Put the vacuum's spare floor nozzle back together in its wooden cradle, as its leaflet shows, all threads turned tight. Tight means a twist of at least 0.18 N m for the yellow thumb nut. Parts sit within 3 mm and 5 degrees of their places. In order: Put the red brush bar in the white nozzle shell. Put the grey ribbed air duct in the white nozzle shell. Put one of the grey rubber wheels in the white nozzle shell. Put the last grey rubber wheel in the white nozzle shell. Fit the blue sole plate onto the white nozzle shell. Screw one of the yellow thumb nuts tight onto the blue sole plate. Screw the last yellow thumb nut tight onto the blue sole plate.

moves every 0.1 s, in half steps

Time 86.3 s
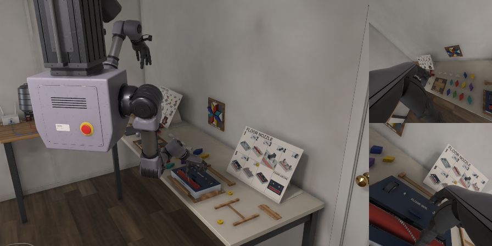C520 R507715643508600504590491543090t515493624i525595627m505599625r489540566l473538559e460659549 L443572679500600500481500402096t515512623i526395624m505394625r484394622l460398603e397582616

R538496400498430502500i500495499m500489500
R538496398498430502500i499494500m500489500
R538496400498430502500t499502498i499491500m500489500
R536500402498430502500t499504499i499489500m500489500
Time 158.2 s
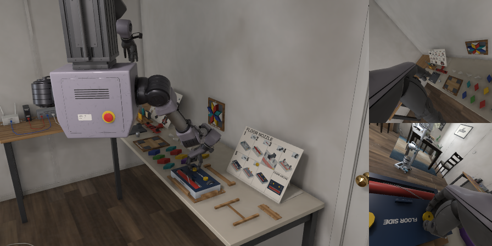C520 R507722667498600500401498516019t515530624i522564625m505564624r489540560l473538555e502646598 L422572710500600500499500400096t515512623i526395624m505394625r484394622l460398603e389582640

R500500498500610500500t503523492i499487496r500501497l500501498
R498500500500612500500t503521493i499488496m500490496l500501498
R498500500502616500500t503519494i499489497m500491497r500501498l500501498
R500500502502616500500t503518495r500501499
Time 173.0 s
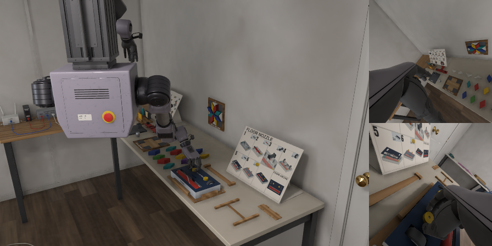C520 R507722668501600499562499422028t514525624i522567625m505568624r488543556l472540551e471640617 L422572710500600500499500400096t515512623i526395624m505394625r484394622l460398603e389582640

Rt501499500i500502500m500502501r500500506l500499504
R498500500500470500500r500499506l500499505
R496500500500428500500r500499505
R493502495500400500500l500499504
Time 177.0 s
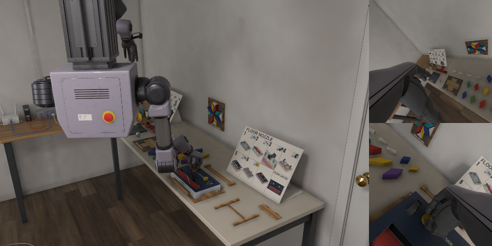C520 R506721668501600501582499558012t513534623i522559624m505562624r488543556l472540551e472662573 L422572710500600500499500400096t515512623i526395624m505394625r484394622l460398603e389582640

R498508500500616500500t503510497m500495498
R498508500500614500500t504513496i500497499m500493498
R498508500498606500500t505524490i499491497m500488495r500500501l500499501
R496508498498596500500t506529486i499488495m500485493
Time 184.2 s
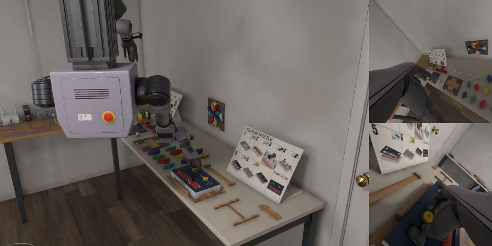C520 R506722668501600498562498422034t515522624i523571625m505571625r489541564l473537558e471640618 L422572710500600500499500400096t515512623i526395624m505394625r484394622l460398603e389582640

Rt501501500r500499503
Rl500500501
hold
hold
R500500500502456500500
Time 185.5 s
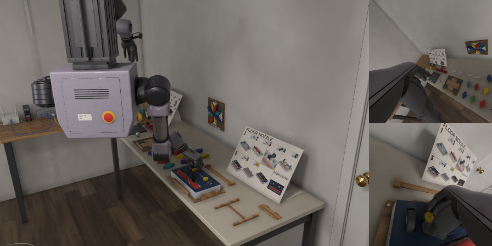C520 R506722668502600500600498494024t515528623i522567625m505567625r489540565l473537559e467657590 L422572710500600500499500400096t515512623i526395624m505394625r484394622l460398603e389582640

Rt503529489i499485495m500485494
Rt504533486i499484495m500484494r500500497l500500497
R502500500500502500500m500484494r500500497
R502500500500520500500t504532486i499483495m500483494l500500498
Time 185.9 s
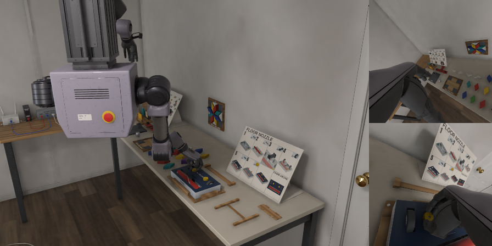C520 R506722668502600500600498492018t515532623i522564624m505565624r489540561l473538556e467657590 L422572710500600500499500400096t515512623i526395624m505394625r484394622l460398603e389582640

R502502498500542500500m500483493r500500497l500500498
R500506498498556502500t504526489m500485494l500500498
R500508496498558502500t505527488m500484494r500501497l500501498
R497508494498556500500
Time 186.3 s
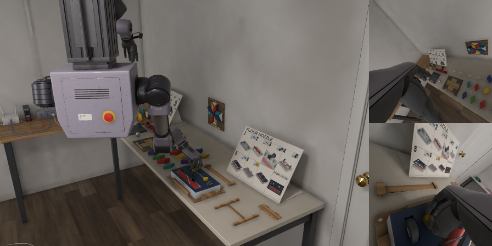C520 R507721669501600500592499460010t509536622i521558623m505564624r489541559l473538554e468652601 L422572710500600500499500400096t515512623i526395624m505394625r484394622l460398603e389583640

R497508492498552500500t509529487i499488496m500483493r500501498l500501498
R495508490498548502500
R493508491498548502500t512529486i499489495r500501499l500501498
R491508489498540502500
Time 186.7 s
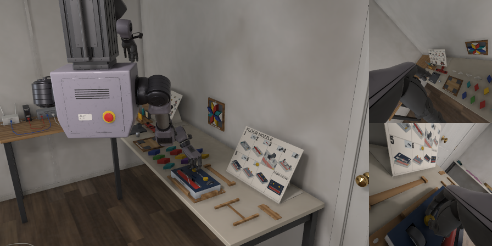C520 R508721669502600500571499429008t505536621i521555623m505564624r488542557l472539551e470645612 L423571710500600500499500400096t515512623i526395624m505394625r484394622l460398603e389582640

R489508489498532502500
R489508489498520502500
hold
hold
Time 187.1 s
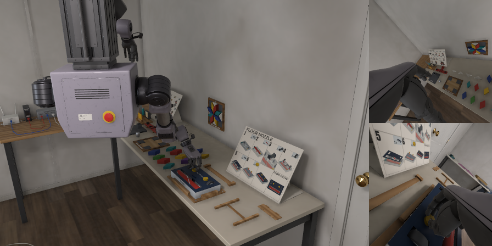C520 R508721669502600500563498422008t505536621i521554622m505564624r488542556l472540551e471641617 L423571710500600500499500400096t515512623i526395624m505394625r484394622l460398603e389582640

Rt513529486r500501499l500501500
Rt511521491i500497498m500487495r500500501l500500501
Rt507504499i501507501m500498499r500499505l500499504
Rt510488503i501515503m500505501r500498506l501497506
R487510489t509485503i501517503m500507501r500499505l501498506
Rt506483503i502518503m500507501r500499505l500499505
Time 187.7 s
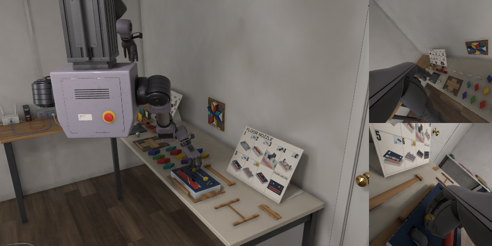C520 R507721668501600499563499422022t513529623i522564624m505568625r489541562l473537556e471641617 L422571710500600500499500400096t515512623i526395624m505394625r484394622l460398603e389582640

Rt502492501i501509501m500505501r500499504
Rt501497500i500501500m500501500r500499503
Ri500498500m500499500
Rt500501500
Ri500499500
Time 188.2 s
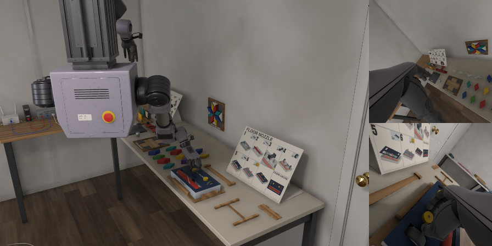C520 R507722667501600499562499422034t515522624i523571625m505571625r489540566l473537559e471641616 L422572710500600500499500400096t515512623i526395624m505394625r484394622l460398603e389582640

hold
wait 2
R500480500t500499500i500501500m500501500
R500458500500498500500t500498500i500502500m500502500
R498428496500490500500t500494500i501505500m500506500
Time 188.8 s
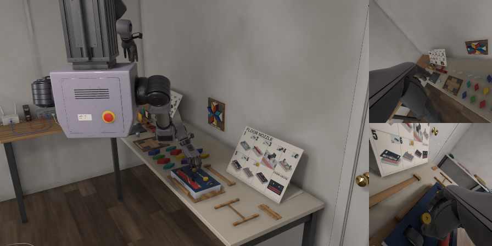C520 R507719668501600499562499422034t515522624i523572625m505572625r489540566l473537559e471643614 L422572710500600500499500400096t515512623i526395624m505394625r484394622l460398603e389582640

R493406491500480500500t500492500i501508500m500508500
R484398480500462502500t500489500i501510500m500510500
R475404470500442502500i501508500m500508500
R470430461500430500500
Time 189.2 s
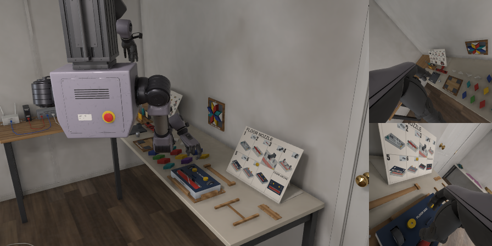C520 R504698664500600500581500441056t515511624i524582625m505582625r489540566l473537559e467653599 L422572710500600500499500400096t515512623i526395624m505394625r484394622l460398603e389582640

R467454457500424500500
R472478463498434500500
R479494474498450500500
R486502485500470500500
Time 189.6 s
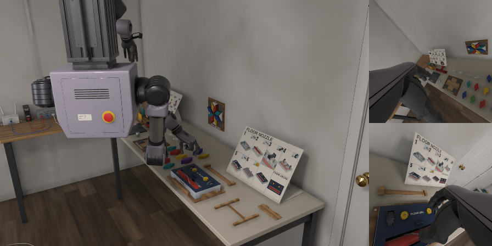C520 R498691657500600500599500483059t515510624i524584625m505584625r489540566l473537559e460659582 L422572710500600500499500400096t515512623i526395624m505394625r484394622l460398603e389582640

R493504491500488500500
R498502498
hold
R498502500500500500500
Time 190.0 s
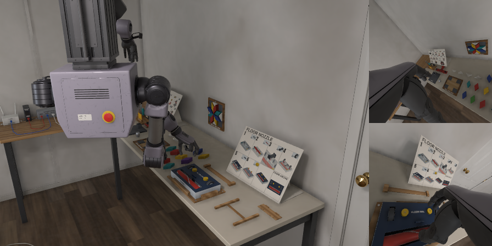C520 R497692656500600500599500489059t515510624i524584625m505584625r489540566l473537559e459660580 L422572710500600500499500400096t515512623i526395624m505394625r484394622l460398603e389582640

hold
hold
hold
hold
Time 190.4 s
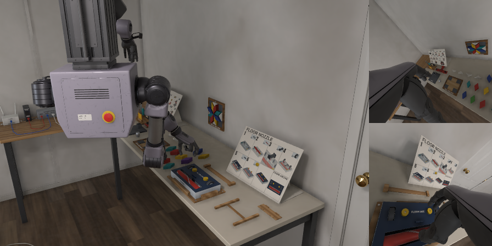C520 R497692656500600500599500489059t515510624i524584625m505584625r489540566l473537559e458660580 L422572710500600500499500400096t515512623i526395624m505394625r484394622l460398603e389582640

hold
hold
hold
hold
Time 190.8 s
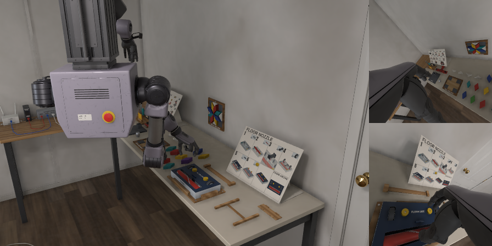C520 R497692656500600500599500489059t515510624i524584625m505584625r489540566l473537559e458660580 L422572710500600500499500400096t515512623i526395624m505394625r484394622l460398603e389582640

done
